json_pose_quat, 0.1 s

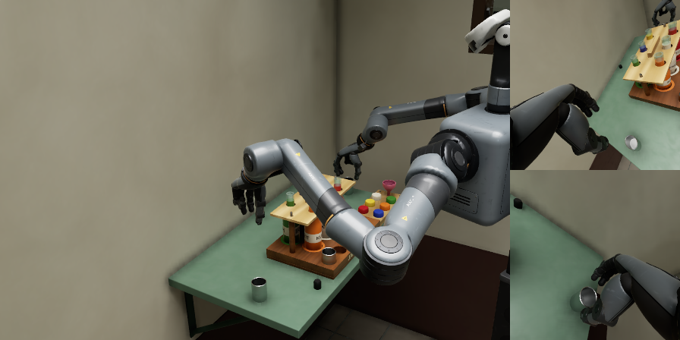R 678 -159 80, -1 0 -100, 99 17 -1, 56, tips 17 10 123, 27 83 125, 6 82 124, -13 40 66. L 415 483 268, 0 1 -100, -97 23 0, 50, tips 17 -14 123, 27 -79 124, 6 -80 125, -13 -40 66. Base. Camera -596 1237 960, 73 -55 -41, -62 -78 -5
{"right": {"position": [0.678, -0.159, 0.080], "rotation": [0.002, -0.646, -0.763, 0.002], "gripper": 0.056, "thumb": [0.017, 0.010, 0.123], "index": [0.027, 0.083, 0.125], "middle": [0.006, 0.082, 0.124], "ring": [-0.013, 0.040, 0.066]}, "left": {"position": [0.415, 0.483, 0.268], "rotation": [0.001, -0.620, 0.784, 0.003], "gripper": 0.050, "thumb": [0.017, -0.014, 0.123], "index": [0.027, -0.079, 0.124], "middle": [0.006, -0.080, 0.125], "ring": [-0.013, -0.040, 0.066]}, "base": [0.000, 0.000, 0.000]}

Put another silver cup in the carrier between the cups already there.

{"right": {"position": [0.678, -0.159, 0.063], "gripper": 0.052, "thumb": [0.017, 0.012, 0.123], "index": [0.027, 0.081, 0.125]}, "left": {"thumb": [0.017, -0.013, 0.123]}}
